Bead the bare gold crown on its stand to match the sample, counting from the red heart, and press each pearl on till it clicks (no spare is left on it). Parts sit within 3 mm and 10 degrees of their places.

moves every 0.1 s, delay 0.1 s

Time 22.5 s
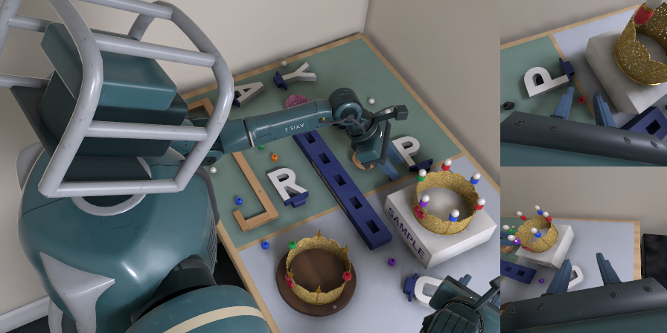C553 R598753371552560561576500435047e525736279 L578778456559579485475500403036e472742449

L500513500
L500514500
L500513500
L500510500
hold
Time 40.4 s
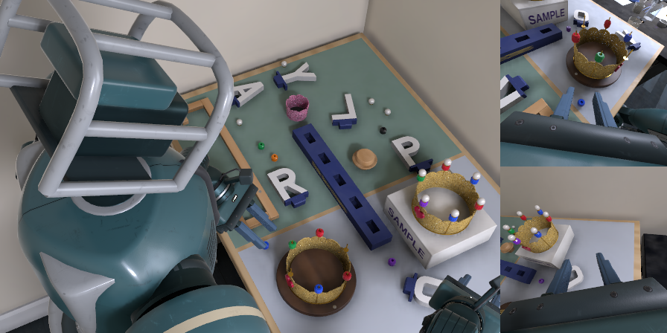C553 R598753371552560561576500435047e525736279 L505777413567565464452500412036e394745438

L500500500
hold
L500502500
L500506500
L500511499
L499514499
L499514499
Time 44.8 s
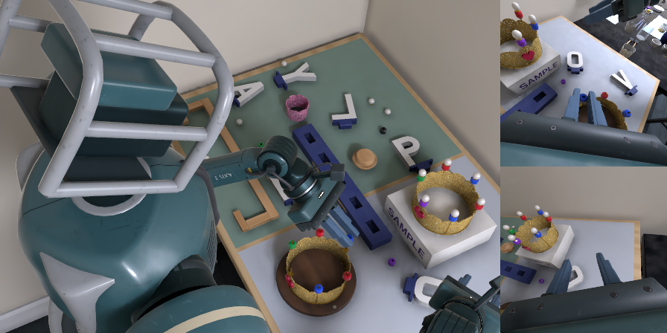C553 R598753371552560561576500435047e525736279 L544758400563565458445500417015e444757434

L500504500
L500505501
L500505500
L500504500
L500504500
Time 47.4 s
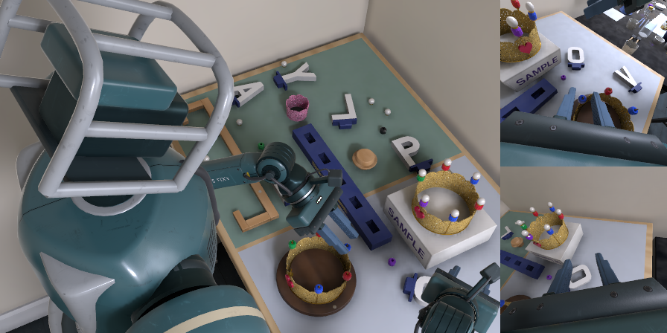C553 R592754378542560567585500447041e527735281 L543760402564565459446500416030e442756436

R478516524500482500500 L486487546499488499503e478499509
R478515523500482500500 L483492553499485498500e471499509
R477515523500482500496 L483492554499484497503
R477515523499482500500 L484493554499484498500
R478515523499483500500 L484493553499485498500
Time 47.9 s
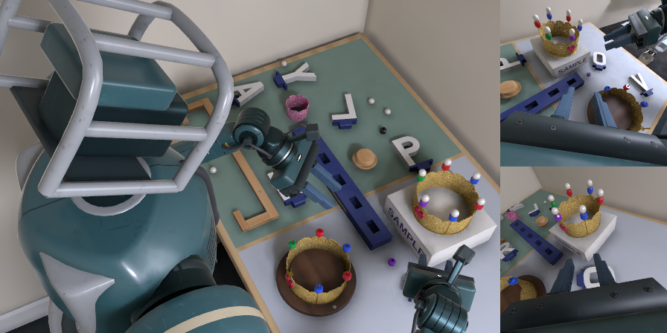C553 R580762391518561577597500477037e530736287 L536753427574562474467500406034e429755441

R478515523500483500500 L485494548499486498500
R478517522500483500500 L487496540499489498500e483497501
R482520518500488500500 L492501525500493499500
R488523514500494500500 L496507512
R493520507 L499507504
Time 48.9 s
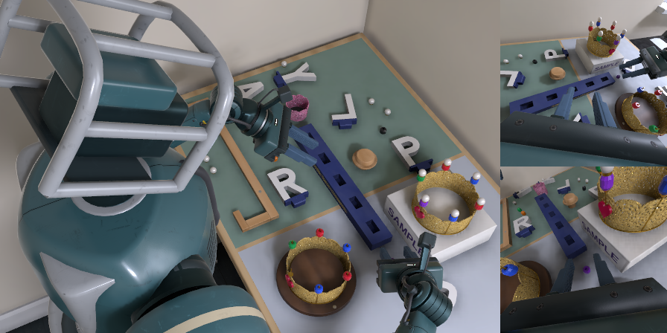C553 R569777403497561579600500504037e530740297 L530753448579560489486500401034e420754443

R500504500
R500509500
R500513500
R500514500
R500512500
R500509500
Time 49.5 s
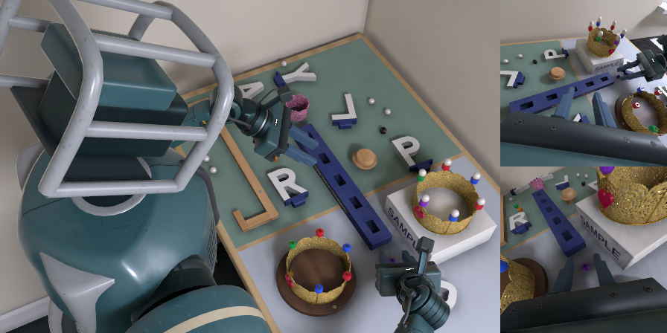C553 R569782403497562579600500504037e529741298 L530753448579560489486500401034e421754443

R500505500
hold
hold
R500500500500500500463
hold
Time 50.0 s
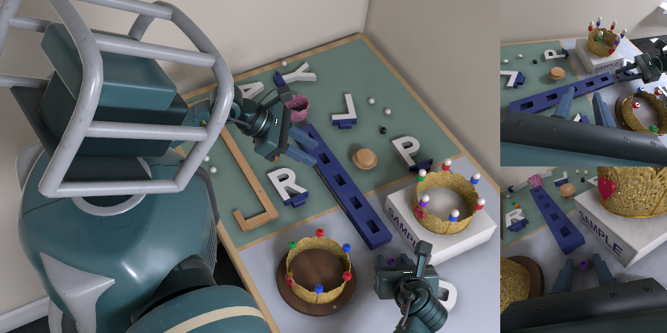C553 R569784403497561579600500504034e528742298 L530753448579560488486500401034e421754443

hold
hold
hold
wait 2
R500495500
R500489500
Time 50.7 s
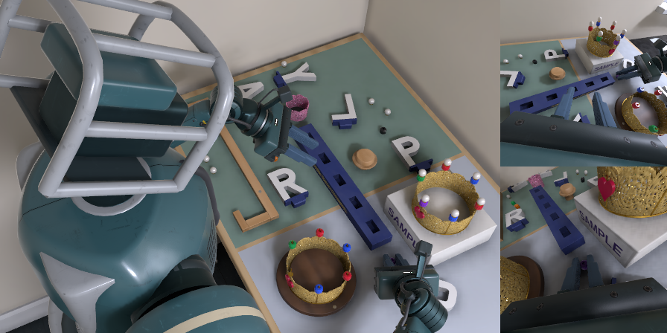C553 R568784403497561579600500504014e528741298 L530753448579560488486500401034e421754443

R499478499e503497496
R496468499e504495493
R490460497e505492488
R482457494500499500500e504491485
R471462491
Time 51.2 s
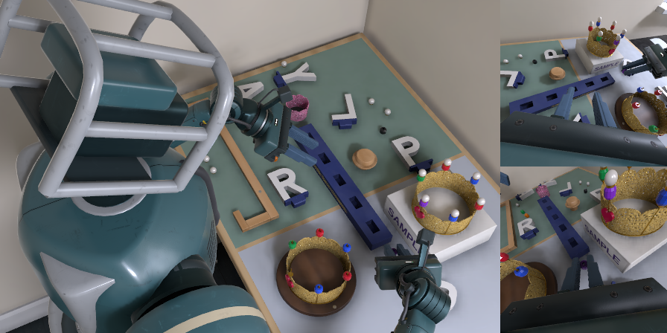C553 R564766402497562579600500504014e530738293 L530752448579560488486500401034e421754443

R462469490500498500500
R455479488500496500500
R451487486500495501500
R450493486500496501500
R450495486500496500500
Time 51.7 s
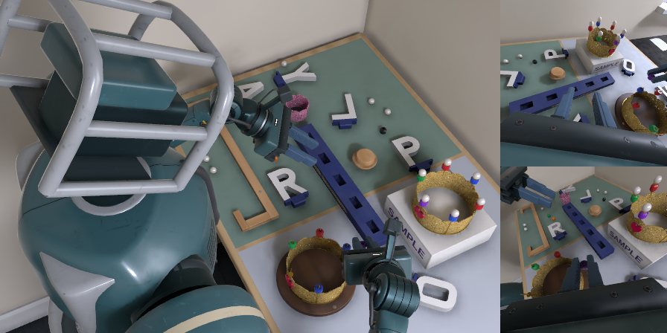C553 R541756396493562578600500509014e525737282 L530753448579560488486500401034e420754443

R449496486500496500500
R451497486500496501500
R457500488500496501500
R465503491500497500500
R479506495
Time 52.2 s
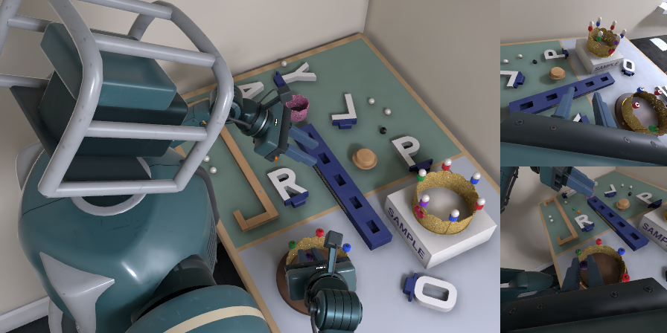C553 R517755389488562578599500516014e517738274 L530753448579560488486500401034e420754443

R492509498
R499507500
hold
hold
hold
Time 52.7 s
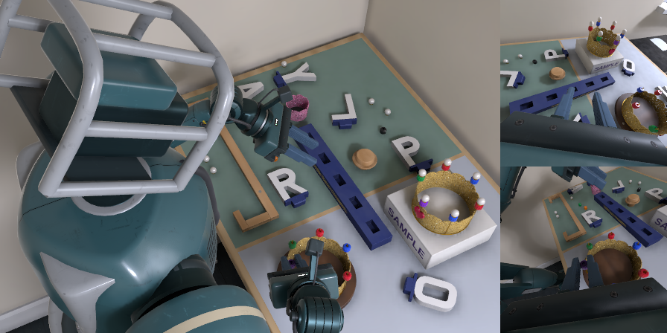C553 R515757389487562578599500516014e515738273 L530753448579560489486500401034e421754443

R501501500
R501502500
R501503500
R500504500
R500504500
R500504500
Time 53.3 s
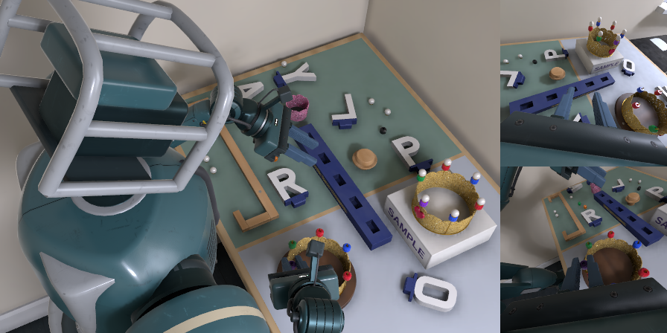C553 R516759389487562578599500516014e515738273 L530753448579560488486500401034e420754443

R500504500
R500504500
R500504500
R500504500
R500504500
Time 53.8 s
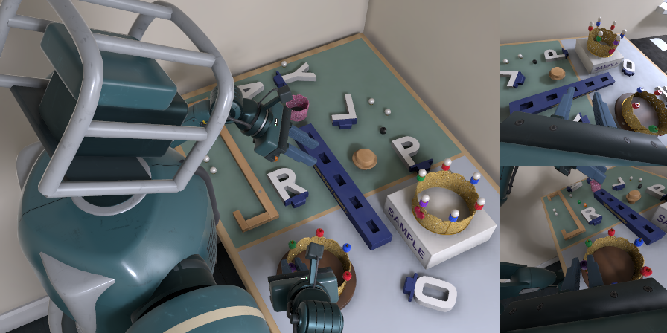C553 R515761389487562578599500516014e514738273 L530753448579560488486500401034e420754443

R500505500
R500506500
R500506500
R500506500
R500505500
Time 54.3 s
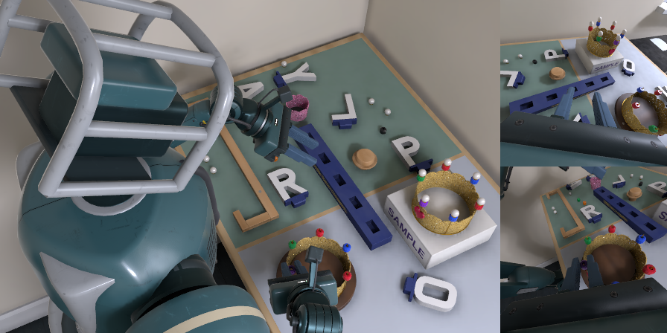C553 R515764389487562578599500516014e513739272 L530753448579560488486500401034e420754443

R500504500
R500503500
R500502500
R500501500
hold
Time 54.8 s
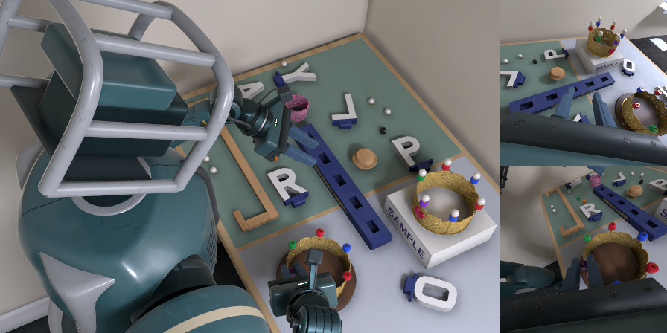C553 R515766389487562578599500516014e513739272 L530753448579560488486500401034e420754443

hold
R500500500500500500516 L499495501
R500499500 L497492504
R500495500 L489497515500496500500
R501488499 L481507527500491501500
R507479497500501500500 L474515536500486501500
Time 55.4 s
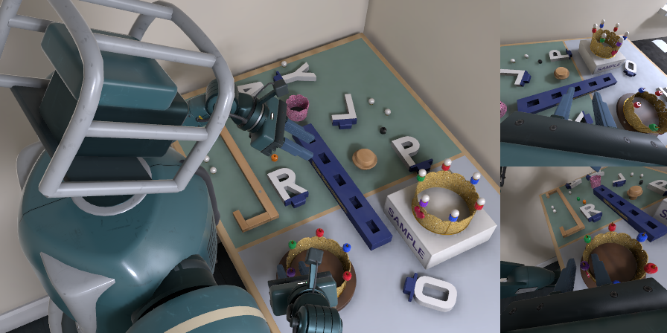C553 R516762389488562578599500516030e513738272 L524753456579561495494500400034e416753443

R516475495500503500500 L470519541500484501500
R529480491500509500500 L468522543500483501500e472497479
R539489487500516500500 L468522543500482501500
R544494484501519500500 L468522543500482501500
R545495483501519500503 L467521543500482501500
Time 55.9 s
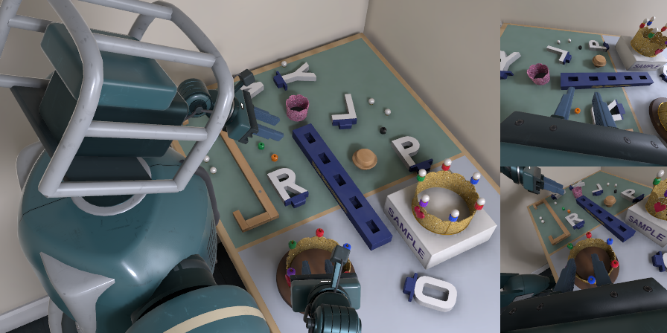C553 R534754382506561579600500493030e515734267 L507764479576562520525500403034e403751434

R545496482500519500500 L467522543500483501500
R544496480500519500500 L468522542500483501500
R542495478501519500500 L471520538500485501500
R541495475501519500500 L475517531500487501500
R540495473500519500500 L484514519
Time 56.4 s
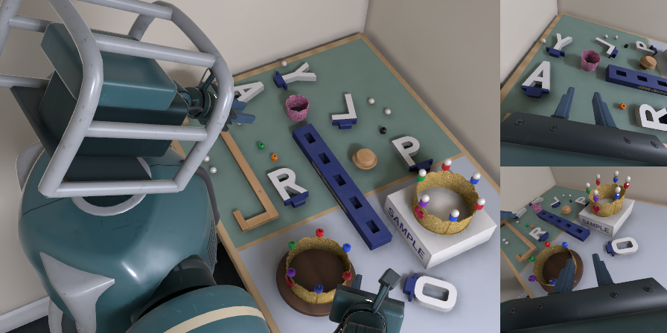C553 R556752370532561573591501459033e512730262 L492774498567563539550500413034e399750428

R539496472500519499500 L493512508500497500500
R534496473500517499503 L499508503
R528498477500514500500e495498495
R518503485500509500500e497498497 L500500500
R510507493
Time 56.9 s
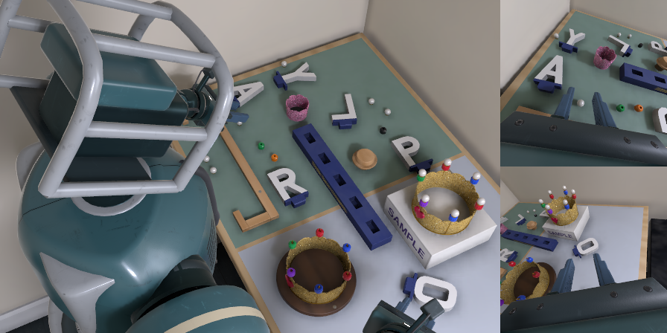C553 R570751359548560563579500439036e509728259 L491776499567563539551500414034e399750427

R503505498
hold
hold
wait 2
L501504500
L501509500
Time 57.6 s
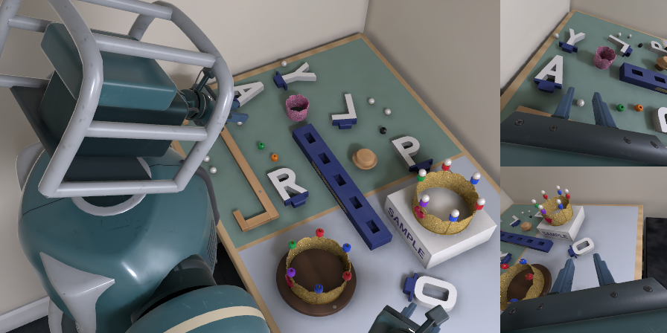C553 R571752358549560563579500439036e508728258 L491776499567563539551500414034e399750427

L500513500
L500514500
L500514499
L500510500
L500505500
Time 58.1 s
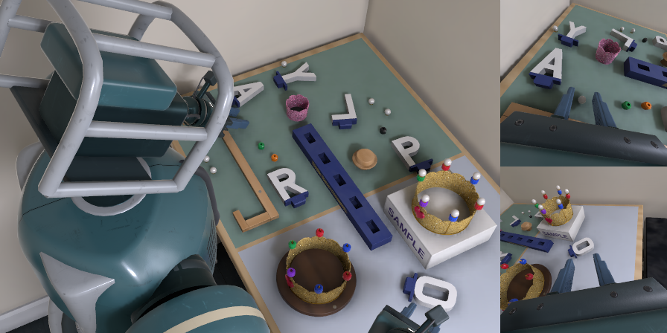C553 R571752358549560563579500439036e508728258 L491784499567563539551500414034e400750426

hold
L500500500
L500500500500500500466
hold
hold
hold
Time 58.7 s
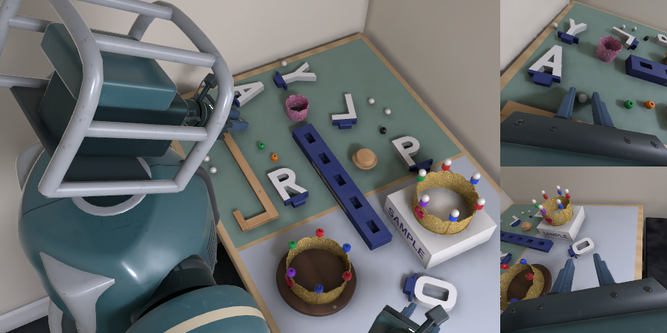C553 R571752358549560563579500439036e508728258 L492784499567563539551500414016e400750426

hold
hold
L500499500
L500494500
L501488498
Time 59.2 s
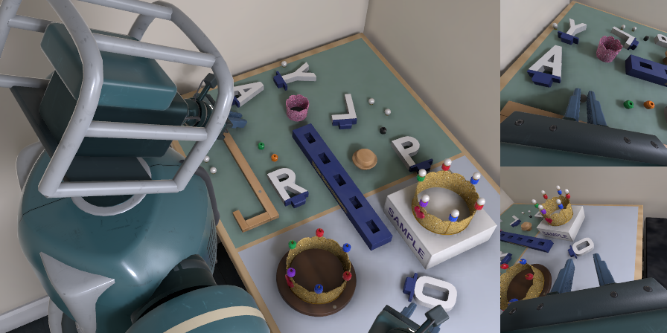C553 R571752358549560563579500439036e508728258 L492782499567563539551500414013e400750426

L504481490500502500500
L510477479500504500500
L517479465500509500500
L523484454500515500500
L525487448500518500500
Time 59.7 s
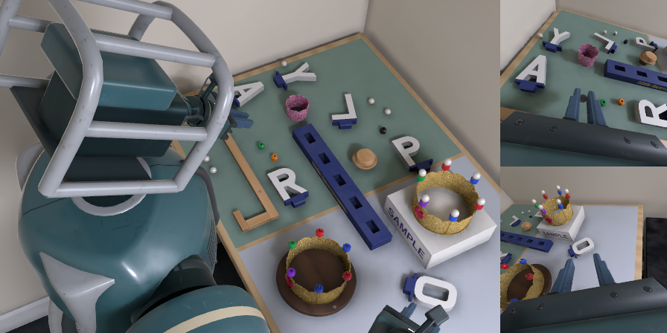C553 R571752358549560563579500439036e508728258 L498773485571563531539500408013e399750425

L525488447500518500500
L525488447500518500500
L525487447500519500500
L524487447499519500500
L524488447499518500500
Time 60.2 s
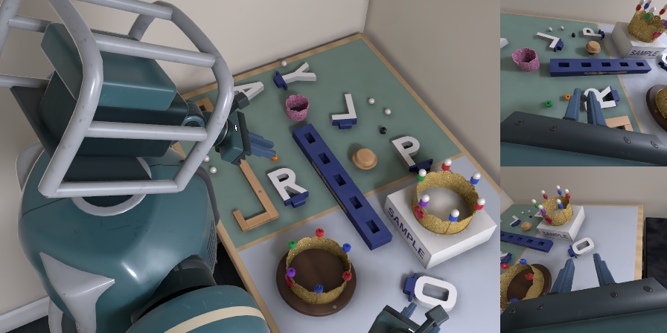C553 R571752358549560563579500439036e508728258 L512766454577563503504500400013e401751427

L524488447500518500500
L524487447500518499500
L523487447500518499500
L523487448500518500500
L523487448500519500500
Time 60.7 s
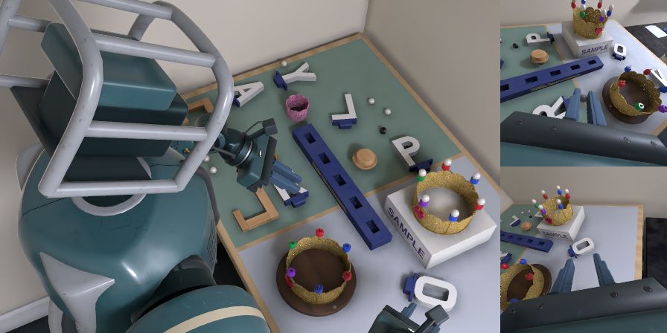C553 R571752358549560563579500439036e508728258 L524759426575563478472501404013e413755431

L523488447499519500500
L522488447499518500500e542507499
L522487447500518500500e544505495
L522487448500518500500e546503495
L521490450500517500500e544500494
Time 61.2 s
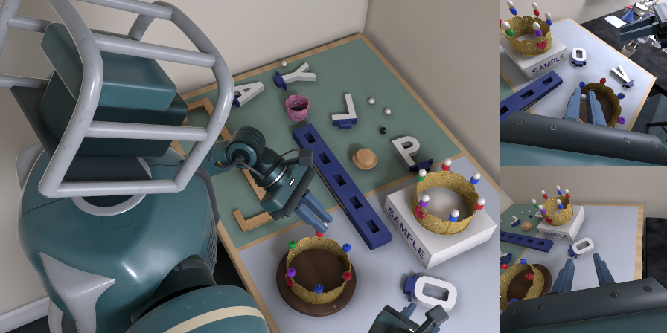C553 R571752358549560563579500439036e508728258 L536753398563563455442500419013e436758431

R500501500 L518499457500513500500e532499491
L514507466500508500500e518499489
L508513481
L503513494
L500509500
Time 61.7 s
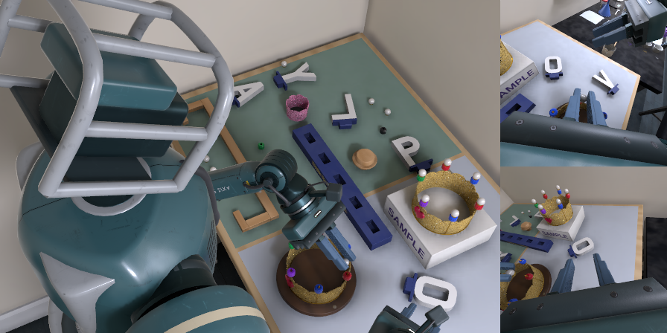C553 R571752358549560563579500439036e508728258 L541758386558563449434500425013e444758427

hold
hold
hold
L501500500
L502500499
L503501498
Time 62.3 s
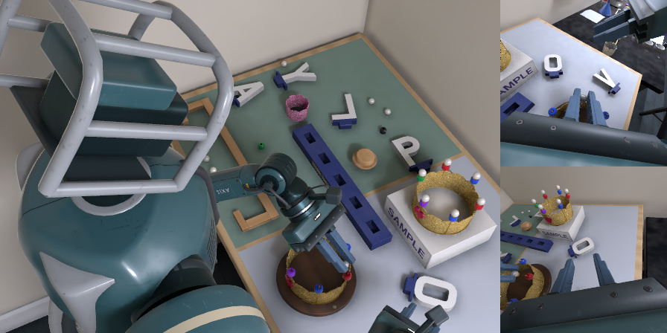C553 R571752358549560563579500439036e508728258 L541758386558563449434500425013e444758427

L504501497
L504501497
L503501498
L502502499
L501503499
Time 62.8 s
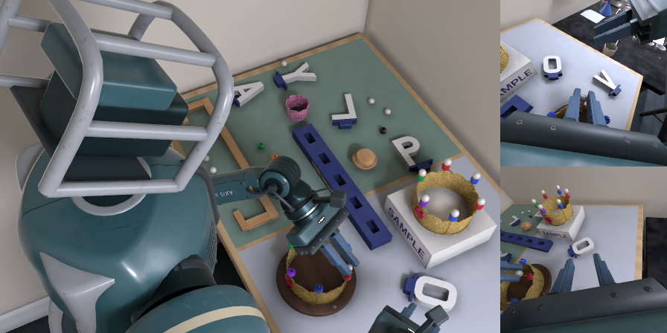C553 R571752358549560563579500439036e508728258 L543759385558563449434500425013e445758426

L501504499
L500504500
L500504500
L500504500
L500503500
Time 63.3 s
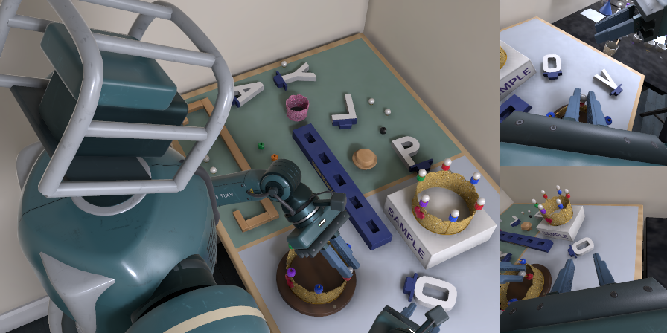C553 R571752358549560563579500439036e508728258 L543761385558563449434500425013e444758426

L500503500
L500503500
L500503500
L500503500
hold
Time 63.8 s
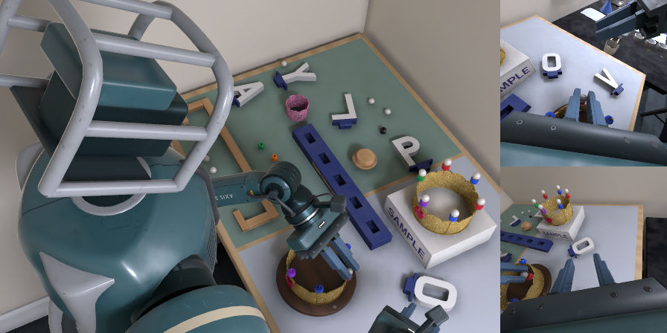C553 R571752358549560563579500439036e508728258 L543762385558563449434500425013e444758426

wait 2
L500502500
L500505500
L499507501
L499509501
L499512501
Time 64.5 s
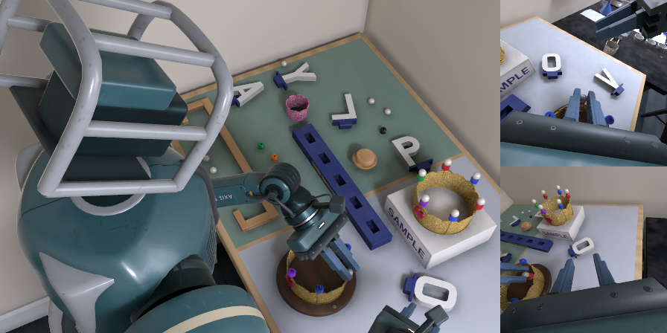C553 R571752358549560563579500439036e508728258 L543763385559562448434500425013e443758427

L500514500
hold
L499513501
L499511501
L499509501
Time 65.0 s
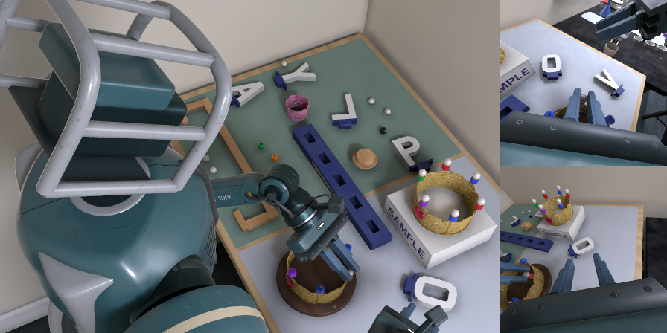C553 R571752358549560563579500439036e508728258 L543763385560561448434501425013e442758427

L499507501
L499506501
hold
hold
L500500500500500500500
hold
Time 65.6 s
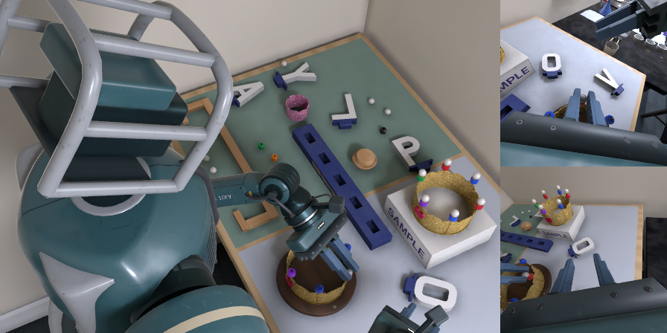C553 R571752358549560563579500439036e508729258 L543763385559561448434500425013e443758427

hold
hold
L501500500500500500517
hold
L500500500
hold
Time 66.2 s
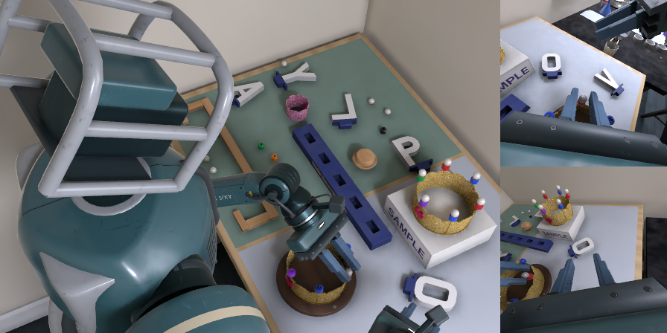C553 R571752358549560563579500439036e508728258 L543763385559562448434500425030e443758427

L499499500
L499497501501500501500
L499490502
L501478505501500501500
L505474515500499501500
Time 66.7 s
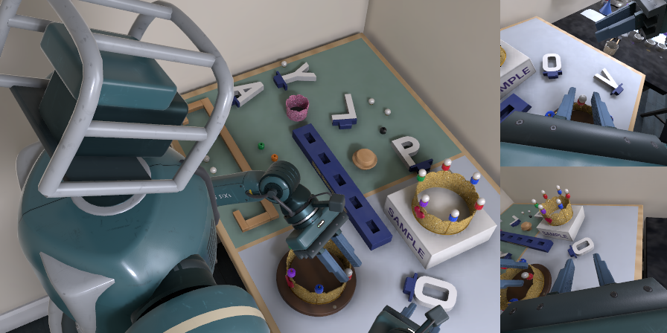C553 R571752358549560563579500439036e508728258 L543760385559563449434500425030e445757428

L511483532500496500500
L514496545500493500500e506497515
L516505551500491501500e502497514
L517509552500490501500e501497514
L518511552500489500500e501496514
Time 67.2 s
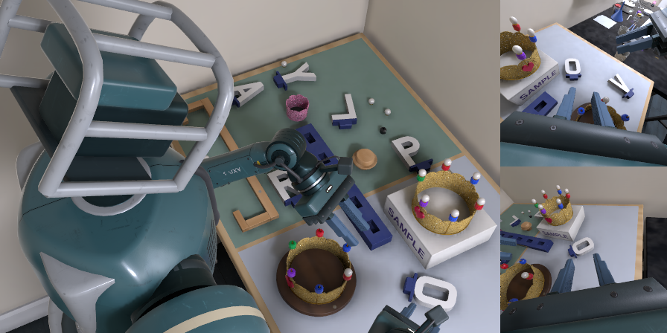C553 R571752358549560563579500439036e508728258 L549755405563563455443499418030e449756435

L517511552501489500500e502497513
L517510552501489500500e504496512
L517510552500489500500e505495511
L517510552500489500500e507495512
L516510552500489501503e508494512
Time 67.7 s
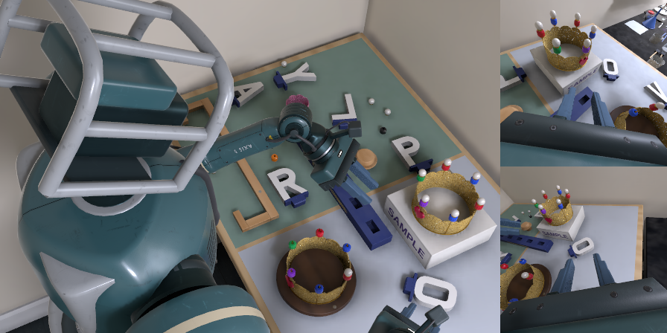C553 R571752358549560563579500439036e508728258 L559760433571563469460499408030e452753442

L516510552501489501500e510494511
L516510552501489500500
L516511552501488500500
L516510552500488500500
L516510552500489501500
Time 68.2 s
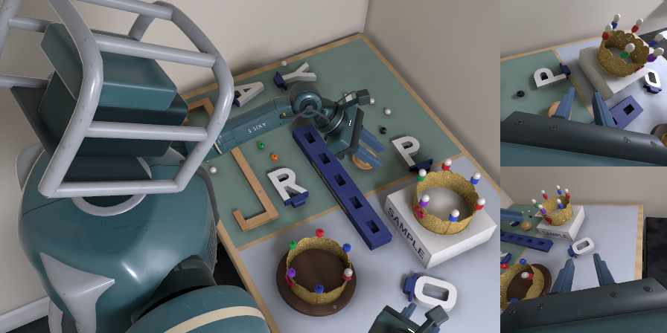C553 R571752358549560563579500439036e508729258 L568766460575564484479500402033e458749448

L516510552500489501500
L516510553501489500500
L516510553501489500500e522483510
L516509553501489501500e525480510
L515509549501489501500e526477511
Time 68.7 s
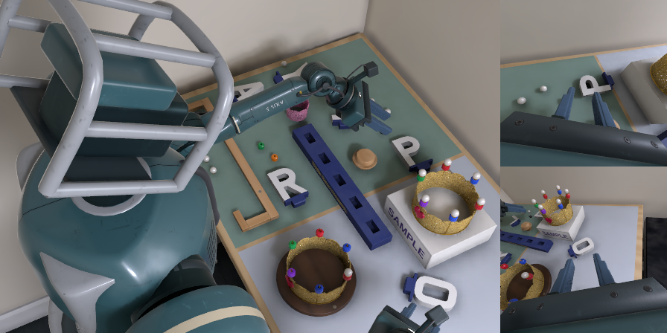C553 R571752358549560563579500439036e508728258 L576771488576565499499499400033e470740455

L513509544501491500500e524476512
L510509534500493500500
L505510519
L502509507
hold
